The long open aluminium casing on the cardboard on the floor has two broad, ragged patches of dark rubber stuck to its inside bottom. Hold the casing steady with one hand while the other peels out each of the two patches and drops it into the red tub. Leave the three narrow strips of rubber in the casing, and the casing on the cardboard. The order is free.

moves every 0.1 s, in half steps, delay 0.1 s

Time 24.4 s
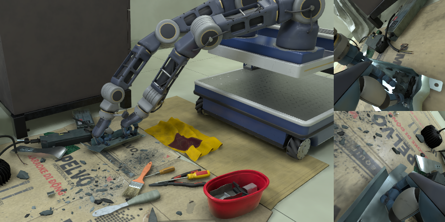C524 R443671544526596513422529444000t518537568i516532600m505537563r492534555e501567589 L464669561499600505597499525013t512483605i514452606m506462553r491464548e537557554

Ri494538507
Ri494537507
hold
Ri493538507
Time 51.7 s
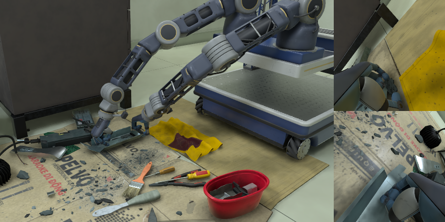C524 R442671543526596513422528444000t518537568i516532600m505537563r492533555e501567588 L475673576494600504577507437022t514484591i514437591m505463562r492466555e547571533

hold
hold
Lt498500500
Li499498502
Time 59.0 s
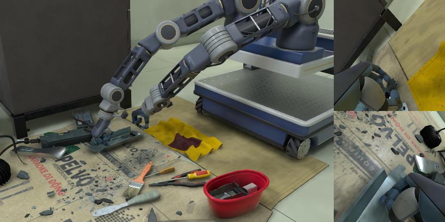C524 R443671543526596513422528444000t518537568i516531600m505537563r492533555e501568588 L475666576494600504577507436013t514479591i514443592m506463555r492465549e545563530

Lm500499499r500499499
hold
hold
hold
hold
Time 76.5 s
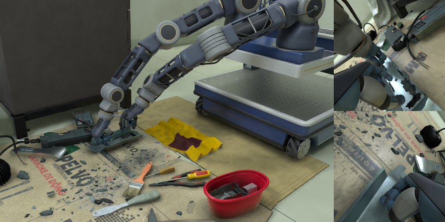C524 R443671543526596513422528444000t518537568i516531600m505537563r492533555e501568588 L463660563493599510580500560024t513486605i513435606m506464563r492467555e543564538

hold
hold
hold
hold
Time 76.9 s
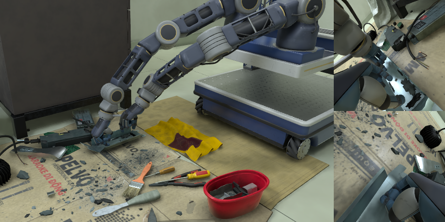C524 R443671544526596513422528444000t518537568i516531600m505537563r492533555e501568588 L463660563493599510580500560024t513486605i513435606m506464563r492467555e543564538

hold
hold
hold
hold
hold
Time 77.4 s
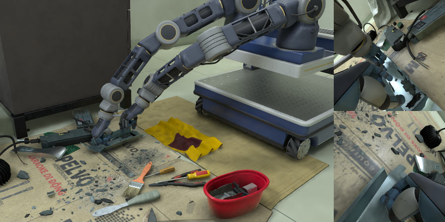C524 R443671544526596513422528444000t518537568i516531600m505537563r492533555e501568588 L463660563493599510580500560024t513486605i513435606m506464563r492467555e543564538

hold
hold
hold
hold
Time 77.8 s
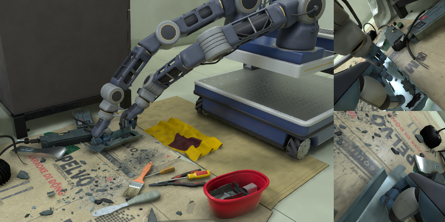C524 R443671544526596513422528444000t518537568i516531600m505537563r492533555e501568588 L463660563493599510580500560024t513486605i513435606m506464563r492467555e543564538

hold
hold
hold
hold
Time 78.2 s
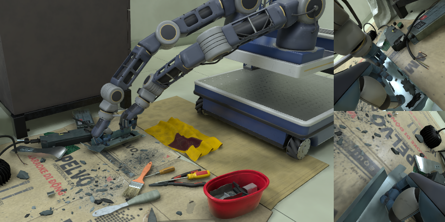C524 R443671544526596513422528444000t518537568i516531600m505537563r492533555e501568588 L463660563493599510580500560024t513486605i513435606m506464563r492467555e543564538

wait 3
R504512501497500503500 L486520507497494495500
R504514501495500506500 L475538515493488489500
R505516504494500508500i498507504 L481540513495490491500
R507518504494500508500r500501500 L491532505497494495500
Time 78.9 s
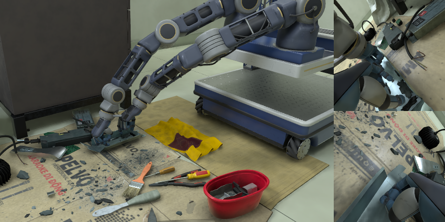C524 R442671543523597511421525444000t518537568i517530599m505537563r492533555e500566589 L460664564496600507578498563024t513486605i513435606m506464563r492467555e542568547

R507518504496498505500 L496526502
Ri498509505r500501501 L499522502
R510516503 L500516500
L502520501
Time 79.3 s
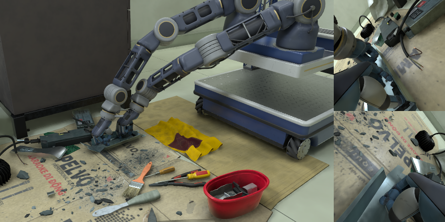C524 R442671543519598507420520443000t518537568i517527598m505537563r491534555e499565590 L459669565498600505576498565024t512486605i513436605m506464563r492467555e543574556

Ri498510505
Lt501497500
Ri497511505
Ri497512506 Lt501496500i500496501
Ri497513506 Lt502495500
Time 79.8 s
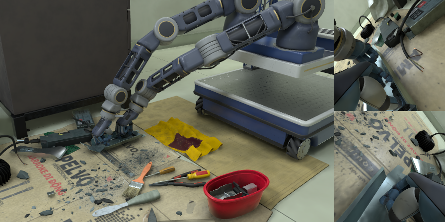C524 R442671543519598507420520443000t518537568i517528598m505537563r491534556e499564590 L458669564498600505576498565025t511488605i512438605m506464563r492467555e543575558

hold
Lt502497500i500498501
R507518504i497513506r501499500 L509518502t501499500i500504500
Li500505500
L507516504
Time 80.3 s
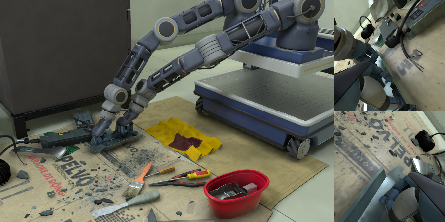C524 R442671543519598507421520443000t518537568i517529598m505537563r492534556e499565590 L458669564498600505576498565025t511488604i512438605m506464563r492467555e543574557

L509514505t501499500i500505500
Ri497513507 Li500506500
hold
Li500507500
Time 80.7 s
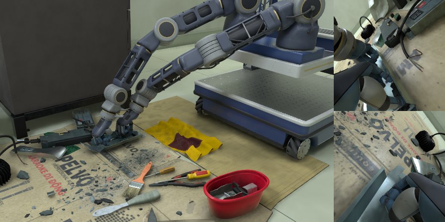C524 R442671543519598508421520442000t518537568i517528597m505537563r492533556e499565590 L459669565497600505576499565025t511488604i512438606m506464563r492467555e543574557

Rr499501500 Li501508499
Li501509499
Rr499501499 Li501509499
hold
L507514504i501506500
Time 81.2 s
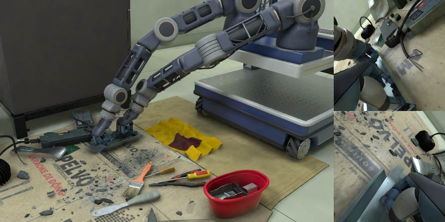C524 R442671543519598507421520442000t518537568i517528598m505537563r491534556e499565590 L459669565497600505576499565022t512488604i512443606m506464563r492467555e543574557

Li501506500
Rr501500500 Lt501494500i501506499
Rr501499501 Lt501491499i501509497m500500498r500499499
Lt501489499i501510497r500499498
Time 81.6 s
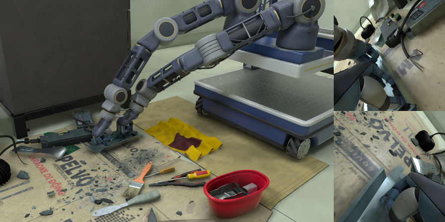C524 R442671543519598507421520443000t518537568i517528598m505537563r491534555e499565590 L459669564498600505576499565021t512488604i513446606m506464563r492467555e543574557

Lm500500497
Lr500500498
hold
hold
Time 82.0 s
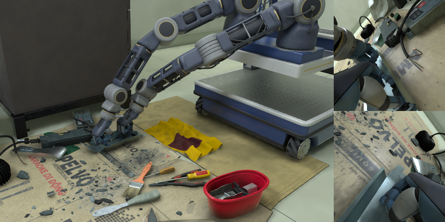C524 R442671543519598507421520442000t518537568i517528598m505537563r492533556e499565590 L459669565498600505576498565020t512487604i513446606m506464560r492466553e543574557

hold
hold
hold
Rr500501499
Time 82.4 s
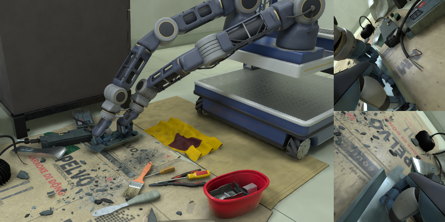C524 R442671543519598507421520442000t518537568i517528598m505537563r492533556e499565590 L459669565498600505576498565019t512486604i513446606m506464560r492466552e543574557

Ri497514507
hold
hold
hold
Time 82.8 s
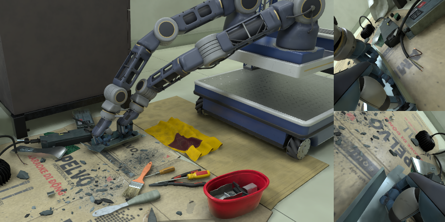C524 R442671543519598507421520442000t518537568i517528598m505537563r492534555e499565590 L459669565498600505576498565019t512486604i513446606m506464560r492466552e543574557

Rr500500501
hold
hold
Rr500499500
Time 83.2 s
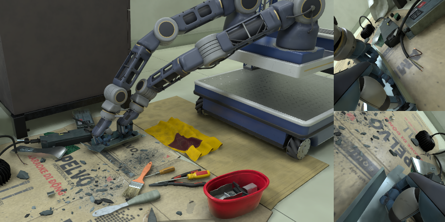C524 R442671543519598507421520443000t518537568i517529598m505537563r492534556e499565590 L459669565498600505576498565019t512486604i513446606m506464560r492466552e543574557

hold
hold
hold
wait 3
Rr500501500
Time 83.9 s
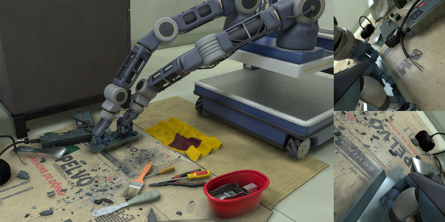C524 R442671543519598507421520443000t518537568i517528598m505537563r492533556e499565590 L459669565498600505576498565019t512486604i513446606m506464560r492466552e543574557

hold
hold
hold
hold
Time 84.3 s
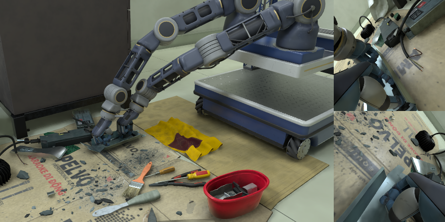C524 R442671543519598507421520443000t518537568i517529598m505537563r492534555e499565590 L459669565498600505576498565019t512486604i513446606m506464560r492466552e543574557

hold
hold
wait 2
Ri497515507r500500501
hold
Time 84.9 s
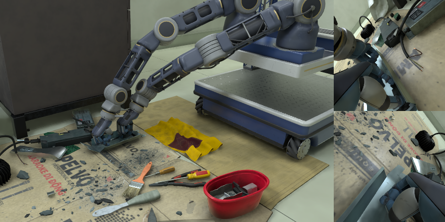C524 R442671543519598507421520443000t518537568i517529598m505537563r492534555e499565590 L459669565498600505576498565019t512486604i513446606m506464560r492466552e543574557

hold
hold
Ri497514507
hold
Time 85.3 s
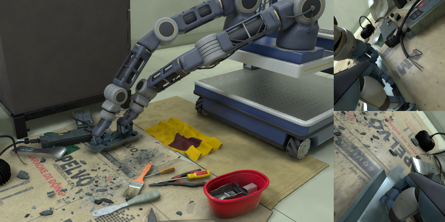C524 R442671543519598507421520443000t518537568i517529598m505537563r491534556e499565590 L459669565498600505576498565019t512486604i513446606m506464560r492466552e543574557

hold
Rr501500500
hold
hold
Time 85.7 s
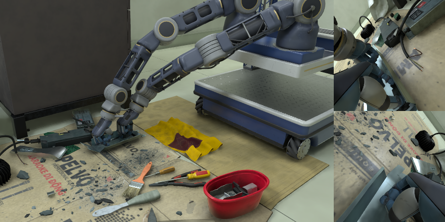C524 R442671543519598507421520443000t518537568i517529598m505537563r492534556e499565590 L459669565498600505576498565019t512486604i513446606m506464560r492466552e543574557

Ri497513507
hold
Rr500500499
hold
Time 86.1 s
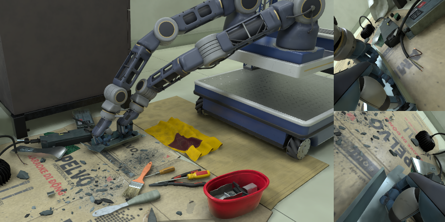C524 R442671543519598507421520442000t518537568i517529598m505537563r492534556e499565590 L459669565498600505576498565019t512486604i513446606m506464560r492466552e543574557

hold
Ri497514507r499499500
hold
hold
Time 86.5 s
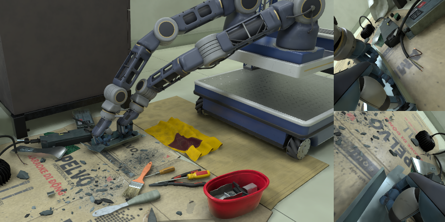C524 R442671543519598507421520442000t518537568i517528598m505537563r492534555e499565590 L459669565498600505576498565019t512486604i513446606m506464560r492466552e543574557

Ri497515507
Rr500501500
hold
Ri496516507
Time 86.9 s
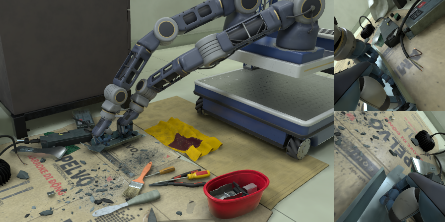C524 R442671543519598507421520443000t518537568i517528598m505537563r491533555e499565590 L459669565498600505576498565019t512486604i513446606m506464560r492466552e543574557

hold
Rr501500501
hold
hold
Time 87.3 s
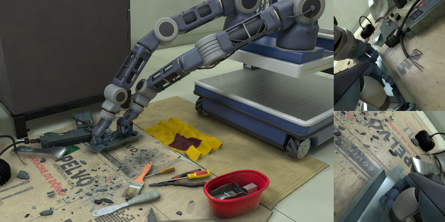C524 R442671543519598507421520443000t518537568i517529598m505537563r491534555e499565590 L459669565498600505576498565019t512486604i513446606m506464560r492466552e543574557

hold
hold
hold
hold
hold
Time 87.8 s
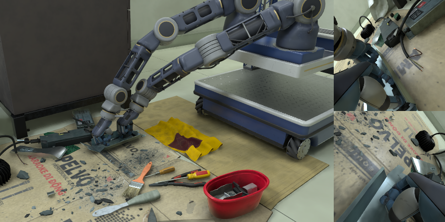C524 R442671543519598507421520442000t518537568i517529598m505537563r492534556e499565590 L459669565498600505576498565019t512486604i513446606m506464560r492466552e543574557

hold
Ri497515507r500500499
hold
hold
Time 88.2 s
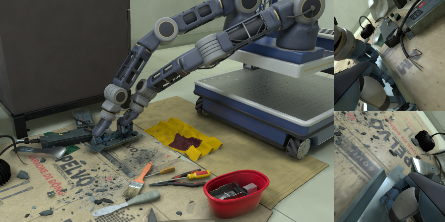C524 R442671543519598507421520442000t518537568i517529598m505537563r492534556e499565590 L459669565498600505576498565019t512486604i513446606m506464560r492466552e543574557

Ri497514507
hold
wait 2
Ri497513507r499500500
hold
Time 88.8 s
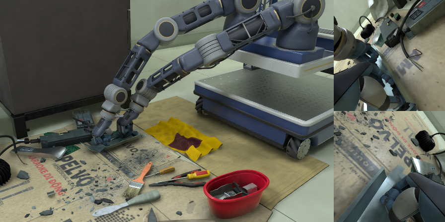C524 R442671543519598507421520442000t518537568i517529597m505537563r492534555e499565590 L459669565498600505576498565019t512486604i513446606m506464560r492466552e543574557

Rr500500501
hold
Rr500501501
hold
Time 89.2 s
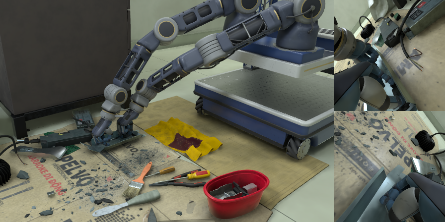C524 R442671543519598507421520443000t518537568i517528598m505537563r491534556e499565590 L459669565498600505576498565019t512486604i513446606m506464560r492466552e543574557

hold
hold
Rr501500500
hold
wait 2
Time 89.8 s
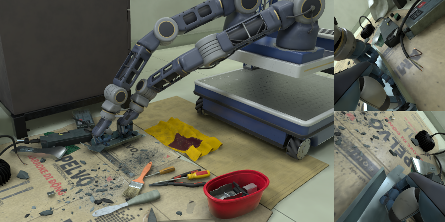C524 R442671543519598507421520443000t518537568i517528598m505537563r492534556e499565590 L459669565498600505576498565019t512486604i513446606m506464560r492466552e543574557

hold
Rr500499500
hold
hold
